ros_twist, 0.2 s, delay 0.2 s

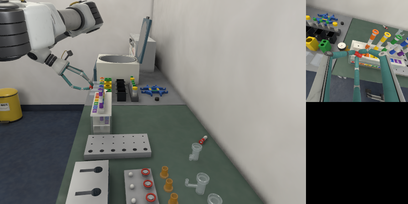R 578 -322 169, 2 -81 -59, -95 16 -26, 14, tips 0 -12 197, 12 6 198, -12 6 198. Base. Camera -460 -444 541, 89 -19 -40, -18 -98 8

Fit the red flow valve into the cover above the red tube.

twist: {linear: {x: -0.006, y: -0.030, z: 0.033}, angular: {x: -0.60, y: -1.49, z: -0.64}}
gripper: {position: 0.000}
thumb: {thumb_x: 0.000, thumb_y: 0.000, thumb_z: 0.000}
index: {index_x: 0.000, index_y: 0.000, index_z: 0.000}
middle: {middle_x: 0.000, middle_y: 0.000, middle_z: 0.000}
cmd_vel: {linear: {x: 0.000, y: 0.000}, angular: {z: 0.00}}
